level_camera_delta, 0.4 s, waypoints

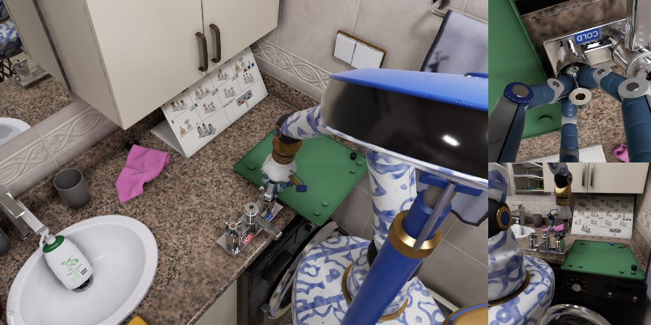R 93 974 700, -11 99 -1, -99 -11 -8, 13, tips 0 -5 145, 17 9 146, -17 9 146. Base. Camera 1071, 1 77 64, 100 -1 0

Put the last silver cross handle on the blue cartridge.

R500509500500500500487t500507496i486494493m514494494
